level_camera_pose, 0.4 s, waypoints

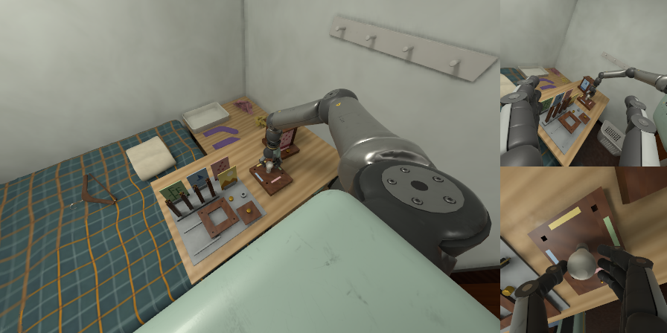R 116 765 588, 1 100 -1, 98 0 18, 44, tips 0 -32 145, 23 29 147, 0 30 147, -23 29 147. L -443 288 7, 41 9 91, 86 -38 -35, 126, tips 0 76 145, 23 -74 147, 0 -74 147, -23 -74 147. Base. Head -35 53. Camera 868, 0 80 60, 100 0 0
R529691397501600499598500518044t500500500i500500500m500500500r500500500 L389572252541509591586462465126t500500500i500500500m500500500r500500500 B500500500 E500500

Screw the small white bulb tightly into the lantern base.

R529691397501600499599499488024t500515496i500494498m500494498r500494498 E501500
